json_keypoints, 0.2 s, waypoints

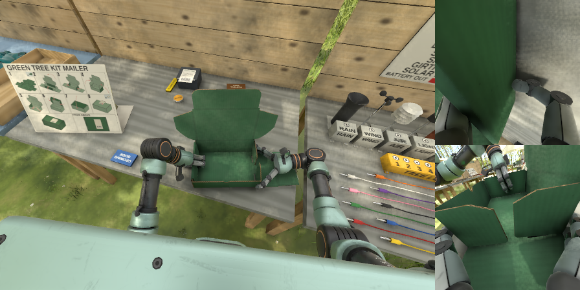R 456 -97 31, -14 97 -19, 98 11 -14, 126, tips 0 -94 133, 12 97 132, -12 96 132. L 442 133 16, 28 -38 -88, -1 92 -40, 12, tips 0 15 127, 12 -14 130, -12 -13 128. Base. Head 7 56. Camera 122 7 660, 55 7 -83, 12 -99 0
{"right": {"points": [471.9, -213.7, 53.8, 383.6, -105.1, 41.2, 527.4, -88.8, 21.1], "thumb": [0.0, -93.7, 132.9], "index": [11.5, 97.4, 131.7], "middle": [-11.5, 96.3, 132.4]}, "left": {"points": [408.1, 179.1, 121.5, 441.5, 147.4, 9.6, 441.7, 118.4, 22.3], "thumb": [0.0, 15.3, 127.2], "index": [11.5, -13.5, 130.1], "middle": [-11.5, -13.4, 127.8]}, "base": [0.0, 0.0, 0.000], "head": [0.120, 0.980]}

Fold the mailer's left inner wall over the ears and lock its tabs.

{"right": {"points": [472.3, -211.0, 54.0, 383.4, -102.9, 41.8, 527.0, -85.8, 21.2], "thumb": [0.0, -89.0, 136.4], "index": [11.5, 94.9, 133.8], "middle": [-11.5, 90.7, 136.5]}, "left": {"points": [406.0, 195.2, 114.2, 438.6, 141.8, 11.3, 438.0, 124.6, 22.1], "thumb": [0.0, 3.3, 122.2], "index": [11.5, -6.8, 126.9], "middle": [-11.5, -2.7, 122.5]}, "base": [0.0, -0.1, 0.000], "head": [0.118, 0.980]}
